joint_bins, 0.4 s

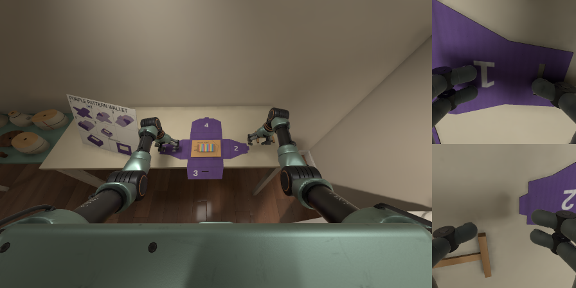R joints 34 5 56 15 -90 -94, 589 -240 52, 0 19 -98, -1 98 19, 54, tips 0 -36 134, 12 35 135, -12 35 135. L joints 31 7 52 13 -81 -95, 584 280 9, 6 -12 -99, -1 99 -12, 55, tips 0 37 134, 12 -35 135, -12 -35 135. Torso joints 797. Base. Head 0 57. Camera 124 0 765, 54 0 -84, 0 -100 0

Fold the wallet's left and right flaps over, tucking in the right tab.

128 128 128 128 128 128 110 128 128 128 128 128 128 128 128 128 136 115 117 119 125 136 109 128 127 129 128 128 128 128 128 128 128 128 128 128 128 128
